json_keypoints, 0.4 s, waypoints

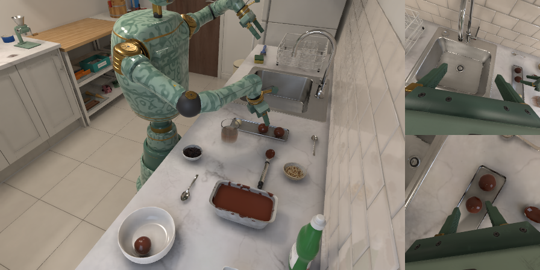R 563 -2 72, 31 29 -90, 69 -72 0, 58. L 417 381 330, 71 6 -70, 8 -100 0, 110. Base. Camera 686 -973 716, -31 72 -62, 91 40 0
{"right": {"points": [525.9, -37.0, 180.3, 536.4, 26.4, 71.7, 590.4, -30.2, 72.1]}, "left": {"points": [331.5, 373.9, 414.1, 422.0, 316.4, 329.8, 411.2, 445.9, 330.0]}, "base": [0.0, 0.0, 0.000]}

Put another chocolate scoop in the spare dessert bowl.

{"right": {"points": [531.6, -30.9, 128.5, 542.3, 32.6, 19.9, 596.4, -24.1, 20.4]}, "left": {"points": [331.7, 374.0, 414.0, 422.2, 316.5, 329.7, 411.5, 446.0, 329.9]}, "base": [0.1, 0.0, 0.000]}
